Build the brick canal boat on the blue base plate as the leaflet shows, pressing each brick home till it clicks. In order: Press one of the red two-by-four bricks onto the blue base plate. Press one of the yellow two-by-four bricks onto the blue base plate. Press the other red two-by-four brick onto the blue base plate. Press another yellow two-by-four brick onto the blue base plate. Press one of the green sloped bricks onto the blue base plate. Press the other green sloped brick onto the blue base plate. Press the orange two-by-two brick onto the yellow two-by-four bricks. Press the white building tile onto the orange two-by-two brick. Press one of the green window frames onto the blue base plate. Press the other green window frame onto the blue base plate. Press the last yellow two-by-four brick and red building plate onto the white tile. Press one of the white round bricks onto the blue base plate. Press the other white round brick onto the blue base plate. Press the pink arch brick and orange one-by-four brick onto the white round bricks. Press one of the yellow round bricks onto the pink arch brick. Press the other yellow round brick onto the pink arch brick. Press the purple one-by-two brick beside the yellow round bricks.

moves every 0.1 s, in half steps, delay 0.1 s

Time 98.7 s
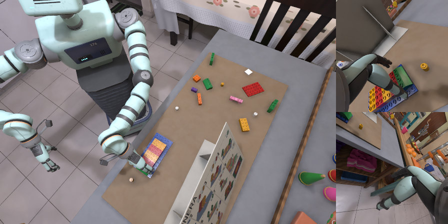C564 R368684284500600500537500407076t512495604i517584605m503584605e291628334 L463692278500600498415502552081t513510603i517411604m503411605e474653364

L553492573502536501500
L556494577502536501500
L556496577502536501500
L556498577502536501500
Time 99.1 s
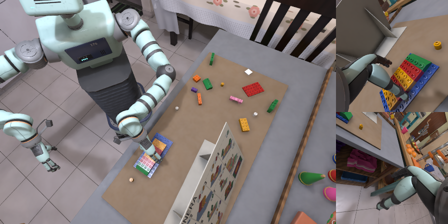C564 R368684284500600500537500407076t512495604i517584605m503584605e291628334 L474691293500600498431501573081t513510603i517411604m503411605e498659379

L558498578503536499500
L559498579504536500500
L561498579504536502500
L564498583502534501500
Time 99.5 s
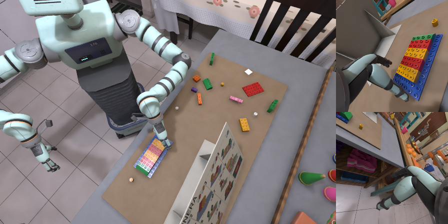C564 R368684284500600500537500407076t512495604i517584605m503584605e291628334 L487691310500600499454500589081t513510603i517411604m503411605e514659399

L565498585500528500500
L565498585502518501500
L563498585503510499500e532462597
L563496585
